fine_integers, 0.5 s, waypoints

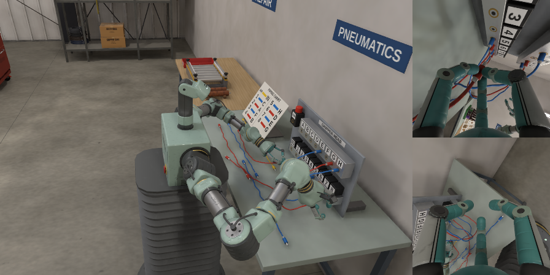R 450 -431 328, 61 0 -79, -79 0 -61, 32, tips 0 -24 146, 21 12 147, -20 12 147. L 585 133 112, 54 -77 -34, 70 18 69, 9, tips 0 10 142, 14 -5 144, -12 -5 144. Base. Camera -152 -1137 1112, 20 83 -52, 98 -21 4
45037,-43117,32802,-18410,18399,-6278,3176,0,-2391,14645,2083,1221,14678,-2047,1170,14663,58484,13254,11202,14986,12020,-905,912,0,979,14223,1436,-501,14408,-1180,-465,14364,0,0,0

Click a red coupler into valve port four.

45037,-43138,32793,-18412,18399,-6278,3129,0,-2427,14711,2058,1201,14667,-2030,1160,14661,62382,8898,9767,10917,14662,-285,0,0,816,14132,-285,-287,13502,396,-137,13564,-5,-3,1
